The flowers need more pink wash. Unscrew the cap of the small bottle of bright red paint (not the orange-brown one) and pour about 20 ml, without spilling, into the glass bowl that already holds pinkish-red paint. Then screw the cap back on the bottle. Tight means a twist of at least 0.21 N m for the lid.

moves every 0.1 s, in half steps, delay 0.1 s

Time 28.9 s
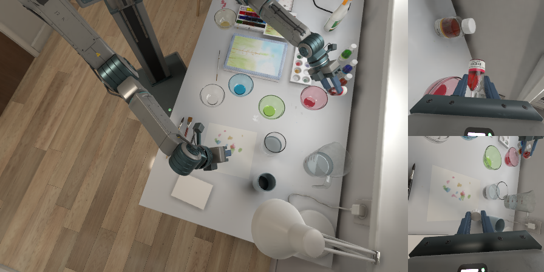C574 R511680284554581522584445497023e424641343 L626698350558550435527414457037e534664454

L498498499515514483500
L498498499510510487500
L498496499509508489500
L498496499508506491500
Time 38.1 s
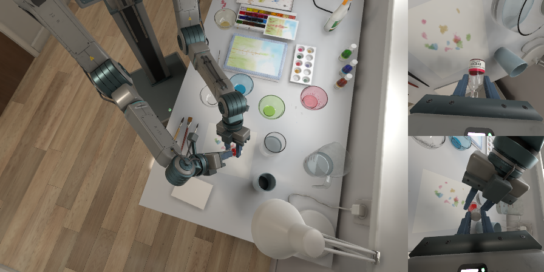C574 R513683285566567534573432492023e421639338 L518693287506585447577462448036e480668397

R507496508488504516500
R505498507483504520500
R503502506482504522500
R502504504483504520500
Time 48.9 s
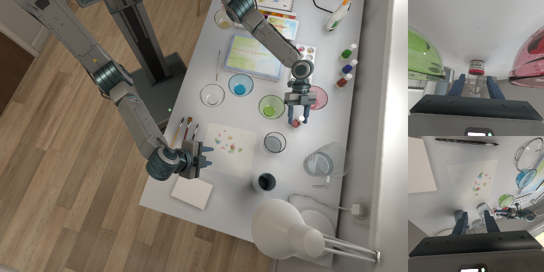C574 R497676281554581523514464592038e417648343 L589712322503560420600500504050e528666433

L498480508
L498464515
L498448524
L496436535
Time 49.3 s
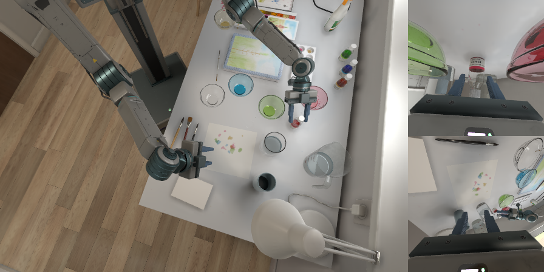C574 R497676281554581523514464592038e417648343 L589709323503560420600500504050e528666435

L495430541
L496434539
L496442535
L497456526
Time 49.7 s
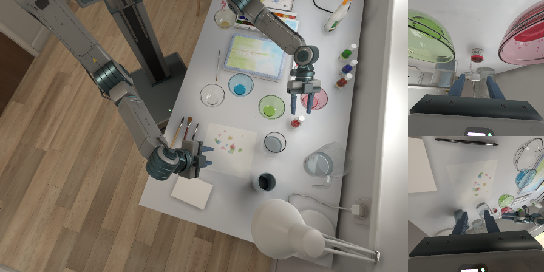C574 R497676282554581523513464592038e417648343 L589698329503560420600500504050e531666445

L496470519
L497480510
hold
hold
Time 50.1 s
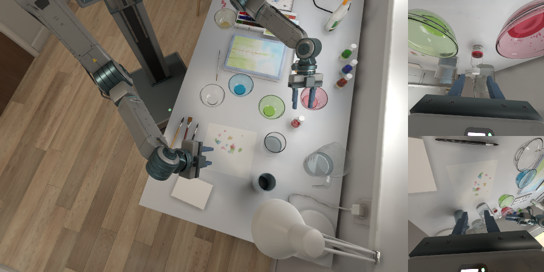C574 R497676281554581523514464592038e417648343 L589695332503560420600500504050e532666448

hold
hold
hold
hold
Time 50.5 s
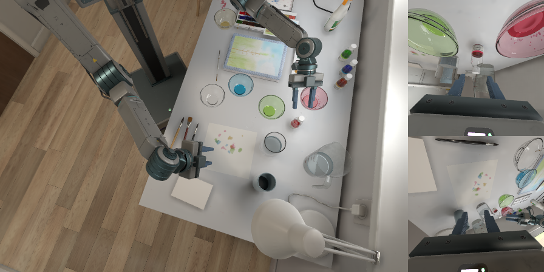C574 R497676281554581523514464592038e417648343 L589694332503560420600500504050e532666448

hold
hold
hold
hold
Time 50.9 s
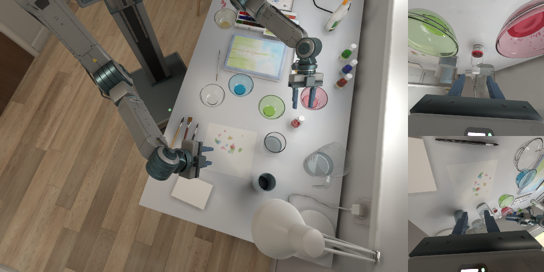C574 R497676281554581523514464592038e417648343 L589694332503560420600500504050e532666448

hold
hold
hold
hold
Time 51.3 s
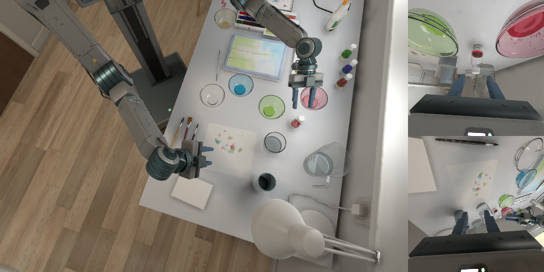C574 R497676281554581523514464592038e417648343 L589694332503560420600500504050e532666448

hold
hold
hold
hold
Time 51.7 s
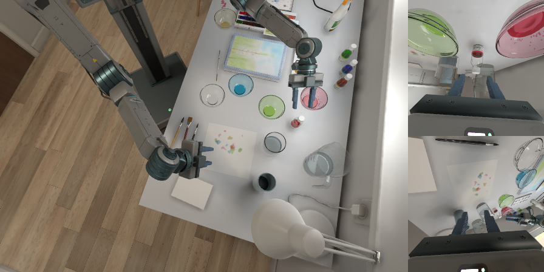C574 R497676281554581523514464592038e417648343 L589694332503560420600500504050e532666448

done
